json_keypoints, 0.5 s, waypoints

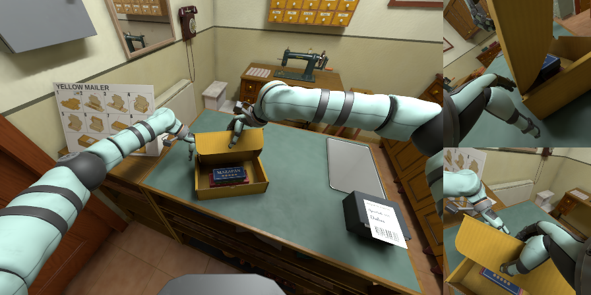R 512 -26 190, -26 46 -85, 97 12 -23, 49, tips 13 6 104, 17 66 105, 4 69 105. L 565 81 46, -22 -14 -96, -18 98 -10, 81, tips 13 10 103, 18 -89 104, 3 -89 105. Base. Head 0 40. Camera 127 0 544, 70 0 -71, 0 -100 0
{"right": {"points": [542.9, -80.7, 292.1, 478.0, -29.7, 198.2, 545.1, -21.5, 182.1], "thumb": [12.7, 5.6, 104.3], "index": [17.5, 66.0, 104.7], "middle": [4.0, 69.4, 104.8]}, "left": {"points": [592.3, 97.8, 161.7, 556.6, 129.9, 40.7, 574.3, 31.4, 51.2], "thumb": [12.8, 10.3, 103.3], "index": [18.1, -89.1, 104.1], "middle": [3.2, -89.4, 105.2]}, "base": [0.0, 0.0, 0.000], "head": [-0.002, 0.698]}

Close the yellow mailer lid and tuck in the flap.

{"right": {"points": [499.4, -86.0, 277.3, 462.3, -32.2, 172.9, 517.0, -25.8, 171.3], "thumb": [13.2, 12.6, 105.1], "index": [17.2, 66.1, 104.6], "middle": [3.5, 66.2, 104.3]}, "left": {"points": [592.1, 97.4, 161.8, 556.5, 129.1, 40.9, 574.0, 31.5, 51.3], "thumb": [12.6, 10.0, 103.0], "index": [18.0, -89.4, 104.7], "middle": [3.3, -89.6, 105.2]}, "base": [0.4, -0.2, 0.000], "head": [0.000, 0.697]}
